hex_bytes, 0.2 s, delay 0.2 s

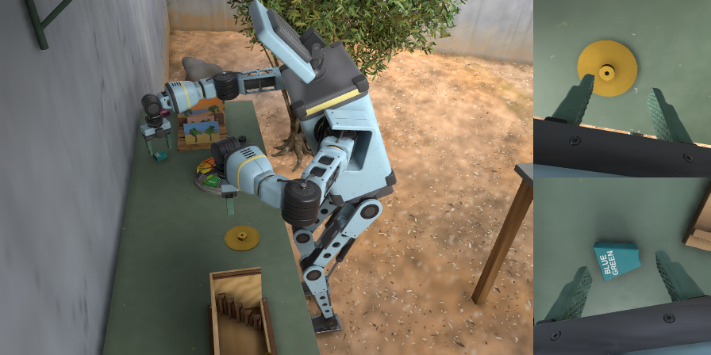R -460 1026 1551, 0 100 1, 81 -1 59, 74. L -128 930 1080, -1 100 0, -14 0 99, 62. Base. Camera 1071, -1 61 80, 100 1 0

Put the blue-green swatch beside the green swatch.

7FD7E78957FF801836547800800800800800800705800800800
